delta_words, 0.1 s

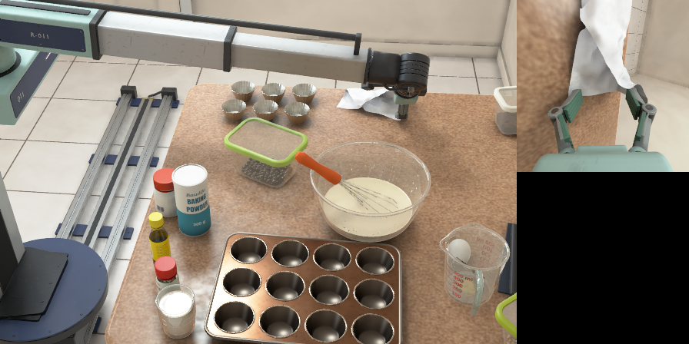R 331 1055 1576, 4 76 65, 5 -65 76, 75. Base. Camera 1988, -2 63 78, 100 3 0

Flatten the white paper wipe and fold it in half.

R right 1 down 4 away 9 tipnear 9 tipleft 1 open 7 B500500500
